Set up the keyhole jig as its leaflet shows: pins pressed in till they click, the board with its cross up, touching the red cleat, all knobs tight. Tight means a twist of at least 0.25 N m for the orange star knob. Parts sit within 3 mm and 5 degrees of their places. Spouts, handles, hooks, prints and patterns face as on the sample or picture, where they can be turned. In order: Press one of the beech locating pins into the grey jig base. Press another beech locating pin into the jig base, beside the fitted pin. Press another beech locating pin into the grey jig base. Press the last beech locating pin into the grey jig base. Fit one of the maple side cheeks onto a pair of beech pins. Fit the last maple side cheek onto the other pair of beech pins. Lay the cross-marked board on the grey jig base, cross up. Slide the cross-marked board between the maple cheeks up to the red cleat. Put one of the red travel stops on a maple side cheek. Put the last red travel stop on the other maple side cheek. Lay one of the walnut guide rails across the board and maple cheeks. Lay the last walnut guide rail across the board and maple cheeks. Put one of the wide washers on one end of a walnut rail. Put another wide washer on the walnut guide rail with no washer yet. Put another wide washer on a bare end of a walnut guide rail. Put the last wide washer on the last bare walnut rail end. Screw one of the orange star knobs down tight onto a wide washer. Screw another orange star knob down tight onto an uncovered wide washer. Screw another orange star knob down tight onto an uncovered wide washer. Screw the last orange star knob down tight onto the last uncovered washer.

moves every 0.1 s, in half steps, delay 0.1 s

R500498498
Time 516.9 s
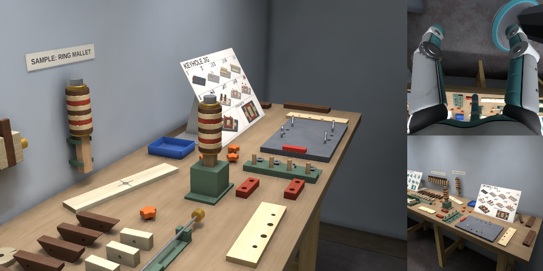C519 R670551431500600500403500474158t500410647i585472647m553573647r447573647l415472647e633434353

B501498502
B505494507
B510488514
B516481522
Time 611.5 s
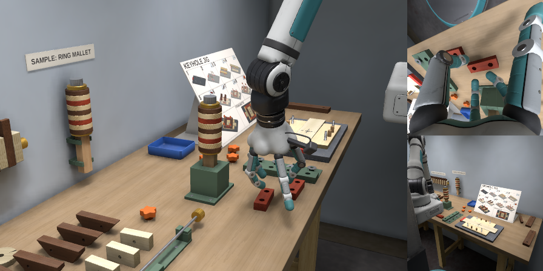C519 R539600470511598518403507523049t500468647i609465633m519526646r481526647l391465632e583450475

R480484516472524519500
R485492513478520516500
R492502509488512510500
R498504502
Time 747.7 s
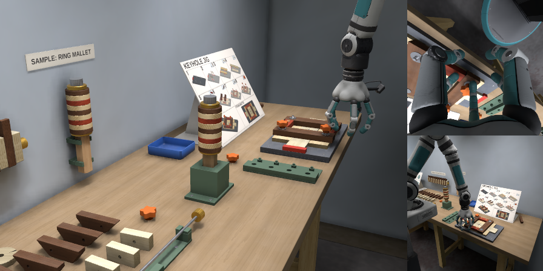C519 R611599559499600500433500426067t500455647i543486647m526536647r477526643l457486647e628441527

R460504514r497513504
R472502529r495510503
R485500536r495507502
R498498538r493503501
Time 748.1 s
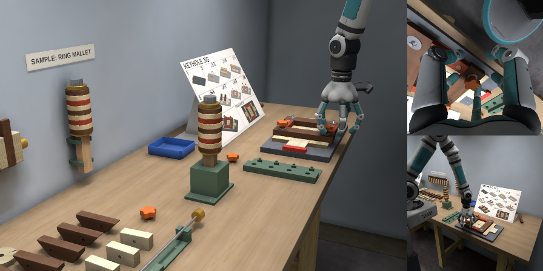C519 R603599563501600500434500425076t500455647i543486647m526536647r479544647l457486647e624443529

R513498537r493499500
R526498532r494494499
R540500516r498490499
R547500497r502489499
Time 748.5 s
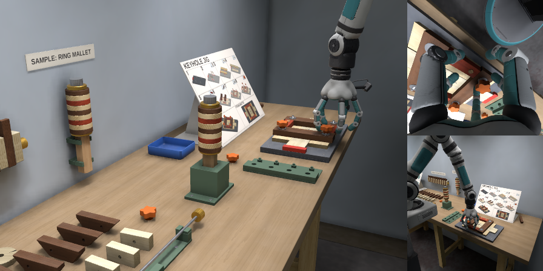C519 R607599570500600500434500425081t500455647i543486647m526536647r468546648l457486647e627444532

R542498474r505489499
R530498455r509490498
R507500446r511495498
R482502447r511502500
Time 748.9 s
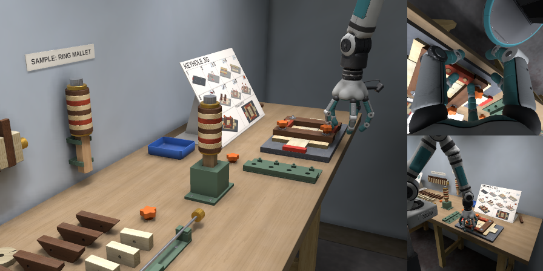C519 R613599563500600500433500426070t500455647i543486647m526536647r471526644l457486647e629442529

R464504466r507508501
R458504487r502512503
R460504508r497511503
R469502524r494509503
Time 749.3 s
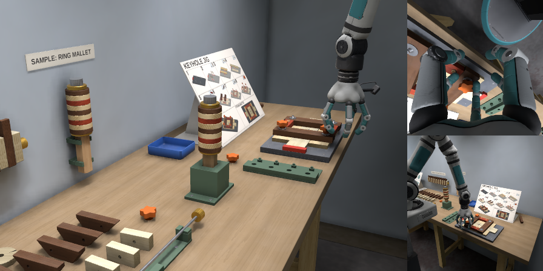C519 R605600560500600500433500425070t500455647i543486647m526536647r482535645l457486647e625442528

R483500535r494507502
R494500540r494505501
R510498539r493500500
R524498533r494495500
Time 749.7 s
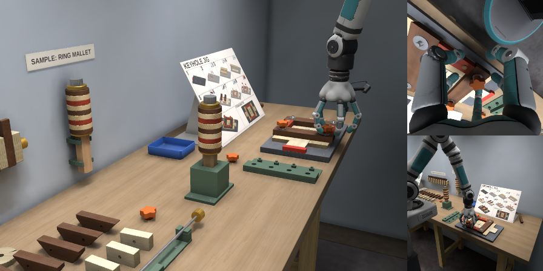C519 R604600567500600500434500425080t500455647i543486647m526536647r476549647l457486647e624444531

R539498520r497491500
R549500502r501488499
R545500479r502487499
R533500458r507488498
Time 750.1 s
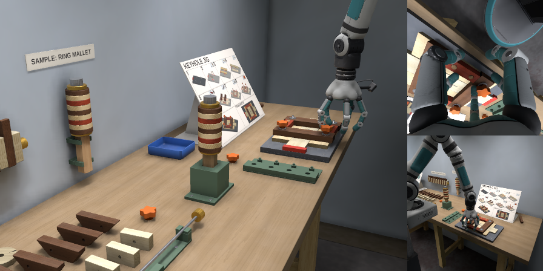C519 R611600569500600500433500426079t500455647i543486647m526536647r465540647l457486647e628444532

R511500447r509493499
R488502447r511500499
R469502461r508507501
R459504481r503513503
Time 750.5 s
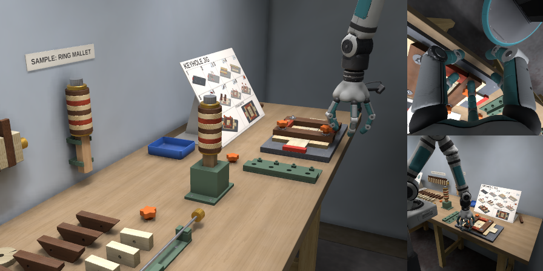C519 R610599560499600500433500426065t500455647i543486647m526536647r478524643l457486647e628441528

R458504504r497513504
R465502521r493512503
R477500534r492509502
R490500539r493506501
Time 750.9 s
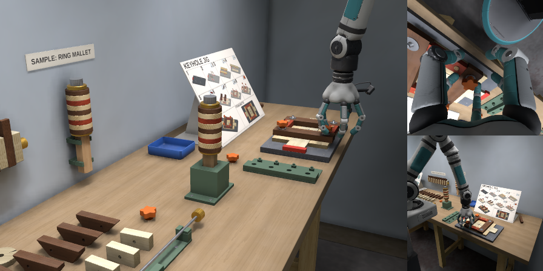C519 R603600562501600500434500425074t500455647i543486647m526536647r479541646l457486647e624443529

R506500540r493502501
R521498535r495498501
R536498524r497494500
R545500507r499490499
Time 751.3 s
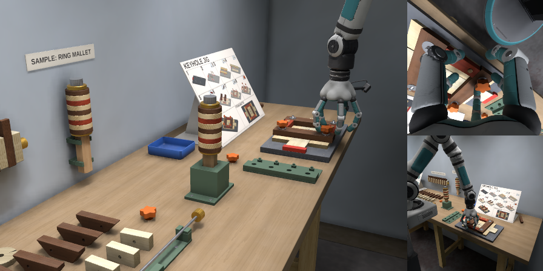C519 R605600569500600500434500425081t500455647i543486647m526536647r471548648l457486647e625445531

R546500485r501487499
R538500463r505488498
R517498448r507491499
R495500446r512498499
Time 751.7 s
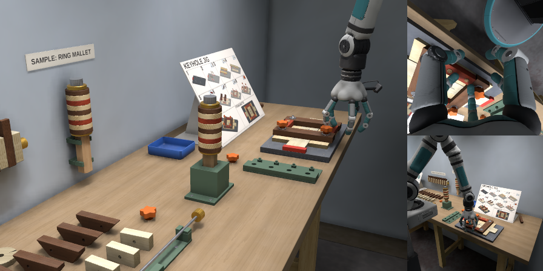C519 R613600566500600500433500426075t500455647i543486647m526536647r464530646l457486647e629443531

R474502458r510506501
R460504476r506512502
R456504497r499514503
R462504515r494513503
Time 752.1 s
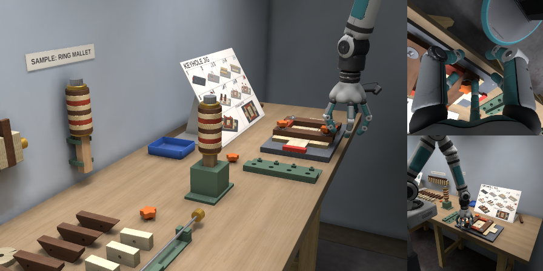C519 R608600559500600500433500426066t500455647i543486647m526536647r481528644l457486647e626442528

R478502516r492510503
R492500509r493507502
Rr494505501
Rr495503501
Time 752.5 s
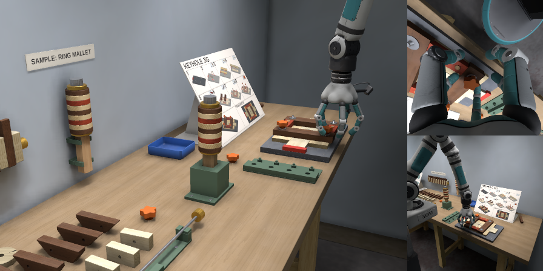C519 R604600561500600500434500425076t500455647i543486647m526536647r476542647l457486647e623443529

R500498500500502500500t500503500i498500500m499498500r496496500l502501500
R494498501500508500500t500506500i495502500m497495500r496497500l505502500
R484496501500516500500t500509500i492503500m495493500r498497499l508503500
R473496501500526500500t500510500i490503500m494491500l510503500
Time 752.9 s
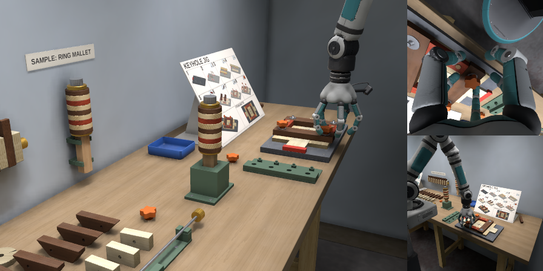C519 R602600561501600500429500429070t500461647i538488647m523532647r472541647l461488647e623443528

R469494502500532500500t500511500i489503500m493491500l511503500
R475496501500524500500t500511500i489503500m493490500l511504500
R486496499500514500500t500511500i489504500m493490500l511504500
R496498499t500511500i489504500m493490500l511504500
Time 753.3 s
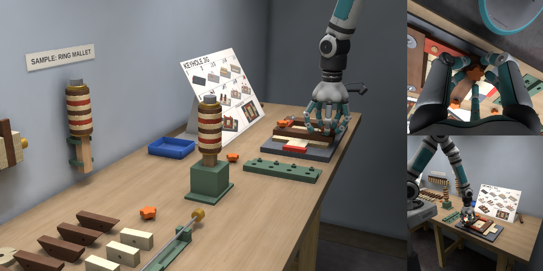C519 R596599562501600500418501443051t500475647i526491647m516521647r472540647l474492647e620444527

R502498500500502502500t500506499i488504499m496495499l512504499
R502500500500508502500t500501499i494502499m497497499l506502499
R502500500500520500500t500506497i494502497m495492496r503495499l506502497
R500498500500550500500t500514493i484505490m488483489r511484495l516505490
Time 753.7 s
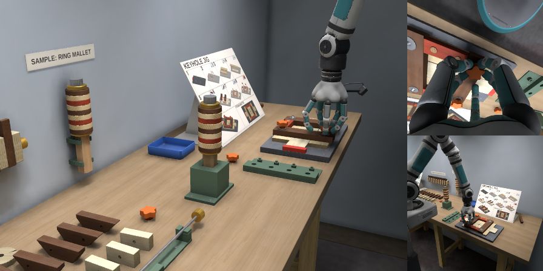C519 R596599562500600500414500449044t500480646i519494647m513517648r472539646l481494647e620444528

R500498500500580500500t500520489i475508483m482475481r517476491l525508483
R500498498502598500500l525507483
R500496500502604500500t500519488i475508482m482474479r509488494l527507481
R500496502500608500500t500518489r503496499
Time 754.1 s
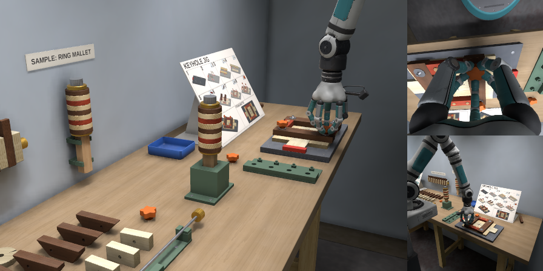C519 R596600561500600500401500513023t500483645i517496645m510517647r487518639l482496646e620444528

R500496502500608500500m484474480l527506482
R500496502502608500500l527505482
R500496502502610500500
R500496502500610500500
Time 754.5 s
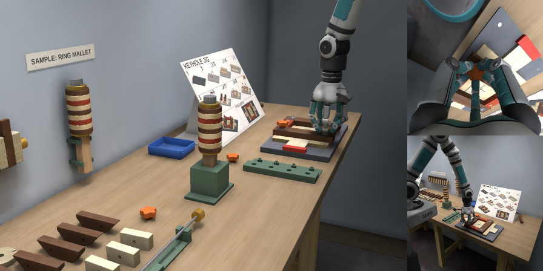C519 R596600561500600500440500580023t500483645i517495645m512516647r488519640l482497646e620444528

R500496502500610500500
R500496502500610500500r500496498l527502482
R499496504502606500500i476510482m480476479r499495498l527500483
R501496504502588500500m478477479r498494498l526498483
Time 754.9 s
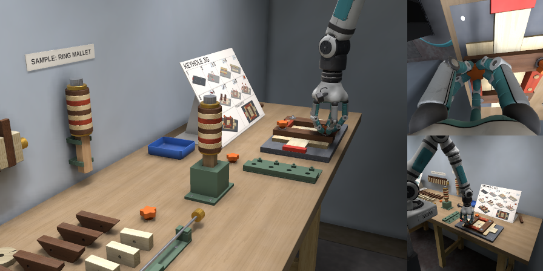C519 R596600561500600500513500599025t500482646i517492646m515514647r490520639l483499645e620444528

R499496504500566500500i475513482r497494498l526497484
R499496504500538500500i475514482m475479479r497493498l525495484
Rm474480479l525493485
Ri476515482r497492498l525492485
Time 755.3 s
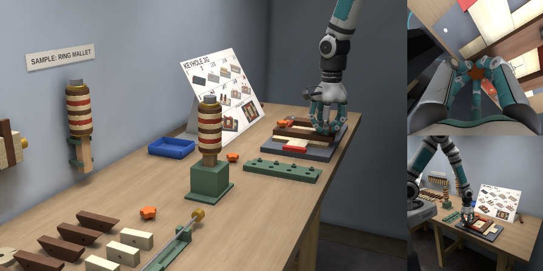C519 R596600561500600499540500591025t500482646i517492646m516513647r490520639l483500645e620444528

Rt501519489i476516482m473480479l526491485
Rt501514492i481513487m481482485r498494498l520496488
R499494504t500505498i493505497m492494496r499498500l507498497
Rt500499500i500499500m500500501r500501500l499500500
R499494504502506500500m500501500
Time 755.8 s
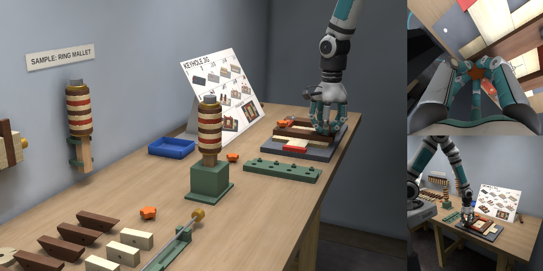C519 R596599561500600499541500591027t500481646i518491647m517514647r490521640l483500645e620444527

Rt500500499i500501499r499501499
Rt500500499i500502499m499501499r499501500l500499500
R499494504t500498499i503501499m500503499r498502500l498498499
R499486504t500492499i509500499m502509499r493507503l491494500
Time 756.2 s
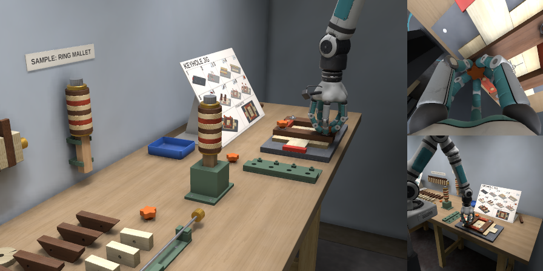C519 R596599561500600500543500591031t500479646i519489646m519514647r489522639l481500645e620444527

R498476502500500502500t500487500i514500500m504514499r488512506l485491501
R489462496500492502500t500484499i515499500m504513500r486515506l481489500
R474454489500482500500t500490500m503509500r488512504l488492501
R443462478500464500500i505499501l495496501
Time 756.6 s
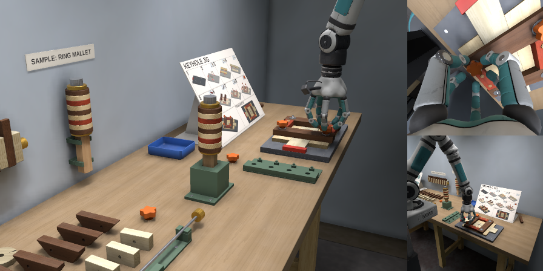C519 R594593561499600500539500592061t500463646i533489646m522528646r476535645l465490646e623440522

R416478471500448500500t500500501m500502500l500499501
R395496464500434500500r499500500
R384508460500428500500r500499500
R380514457498426500500r501498500l501500500
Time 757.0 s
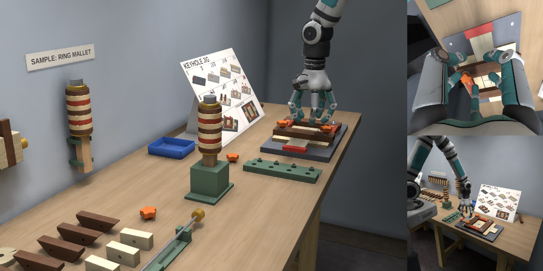C519 R575590554500600500499500600068t500462647i537488647m522530646r471539646l463488647e613442517

R380512457498424502500r502498500
R380512457500424502500r502498500
R380512457500426502500r502498500
R382512460500426502500r502498500
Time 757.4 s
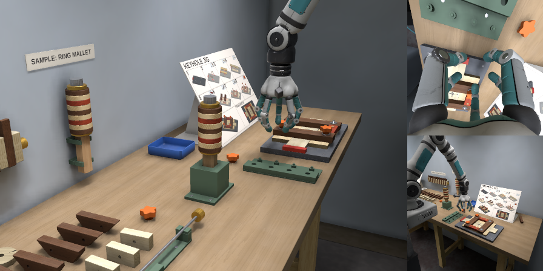C519 R549593545501600500446500584066t500462647i537488647m522531646r473537646l464488647e599449514

R387512463500428502500r502497500
R405512466500440502500
R428514475498454502500r502497500
R458514485498472502500
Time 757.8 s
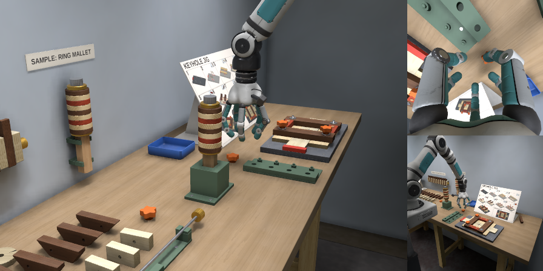C519 R526596537501600500413501549063t500462647i537488647m522531646r475535646l464488646e588458511

R483512494500488502500r502497500
R498508500
R502504500r501498500
hold
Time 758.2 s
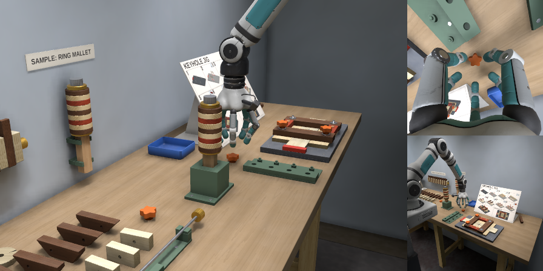C519 R522599536500600500409500541061t500462647i537488647m522531646r477532646l464488646e586460511

R502500500500500500500
hold
hold
hold
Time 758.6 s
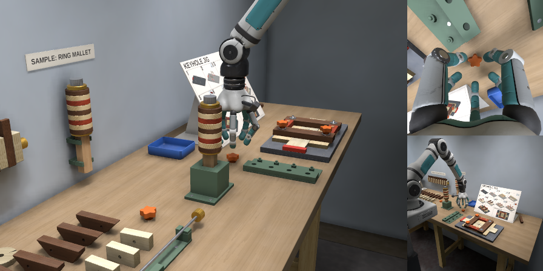C519 R522599536500600500409501541061t500462647i537488647m522531646r477531646l464488646e585461511

hold
R504496503
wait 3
R502508502t500504500i496501500m498498500r502498500l503501500
R502520502500498500500t500505500i494501500m497497500r503497500l504502500
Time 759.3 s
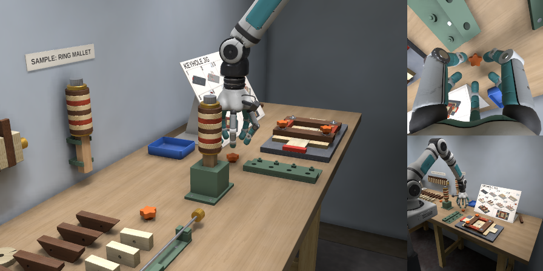C519 R522599536500600500409500541061t500462647i537488647m522531646r477531646l464488646e586461511

R502536502t500505500i494502500m497496500r503497500l505502500
R502546502500498502500t500504500m498496500r502496500l505501500
R504544503t500501500i498501499m500499500r500499500l501500500
R504534501t500506498i491503497m496494498r504493498l508502498
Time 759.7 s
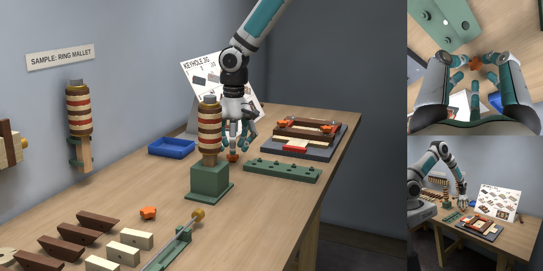C519 R521607536500600499408500540050t500468647i530490647m519526646r480527646l469490647e582467513

R504520501t500501500i499500500m499499500r501500500l501500500
R502508500t500502500i498500500m499498500r501499500l502501500
Rt500498501i504499501m501501501r500501501l498500501
R502500500r500500501
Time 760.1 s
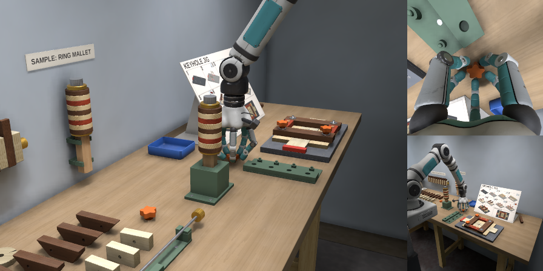C519 R522611536500600500408500540045t500470646i527491646m518524646r482525646l472491646e580468513

hold
Rm500501500
Rt500502500i499500500m499499500r501499500l502500500
Rt500505500i495501500m497496500r503496500l505501500
R502500500t500508500i492502500m495493500r505493500l508503500
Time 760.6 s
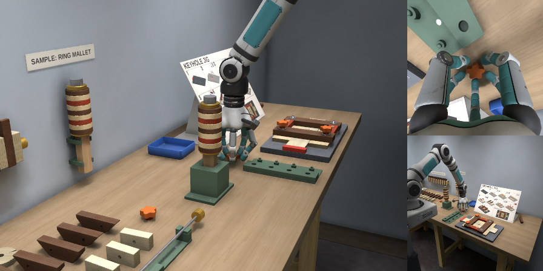C519 R521612536500600500408500540044t500470647i529491646m518524646r482525647l472491647e580469513

Rt500510500i490503500m494492500r506491500l510503500
Rt500511500i489504500m493491500r507491500l511504500
Rt500504499i495502498m497496498r503495498l505502498
R504498501t500509495i487504493m491488492r509488492l514504492
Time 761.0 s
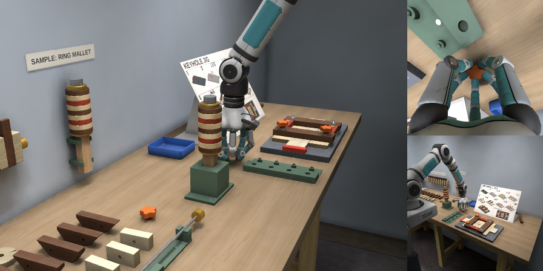C519 R521612536500600500408500540025t500480647i520494647m512517648r488517648l481494648e580469513

Rt500517489i477507485m485480484r515480484l524507484
Rt500520487i474509481m483477481r517477480l527509480
R504492503500498500500t500519488i475508482m484478482r516478482l527508481
R509486508500494500500i475508483l526508482
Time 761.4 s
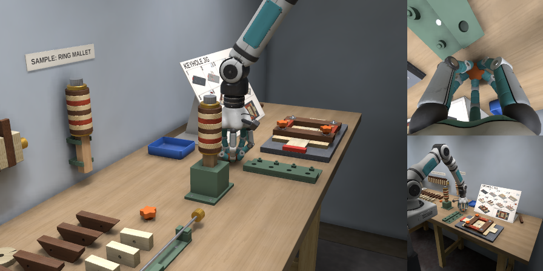C519 R522612536500600500408500540021t500482645i518494645m511515645r489515646l483495646e580468513

R520474522500484500500
R534466542500470500500
R554458564500454500500
R569456581500440500500
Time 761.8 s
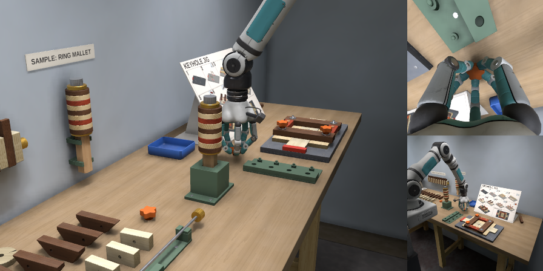C519 R527606543500600500403500524021t500482645i518494645m511515645r489515646l483495646e586463517

R576456589500434500500
R577456591500432500500
R577456591502430498500
R579456592502430498500
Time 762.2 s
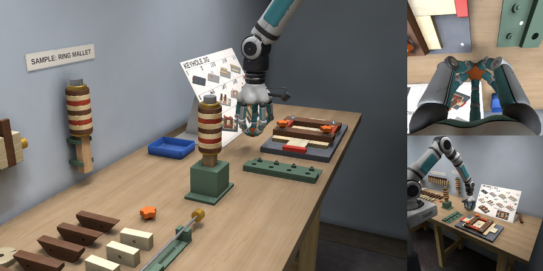C519 R542597562500600499403499476021t500482645i518494645m511515645r489515646l483495646e598456525

R577456591500430500500
R579458592500430500500
R579466594502428498500
R579476594502428498500
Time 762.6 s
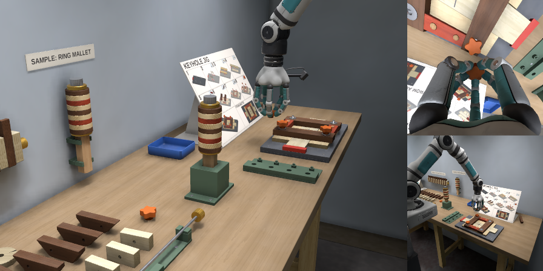C519 R557589579499600499423499436021t500482645i518494645m511515645r489515646l483495646e607453530

R577492591500430500500
R574508587500432500500
R561516574502444498500
R546520554502458498500
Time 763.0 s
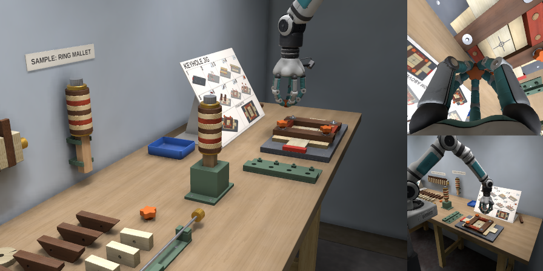C519 R575588601500600500470499404021t500482645i518494645m511515645r489515646l483495646e615455540

R529520530500474500500
R514518511500488500500
R504514501
R500512498
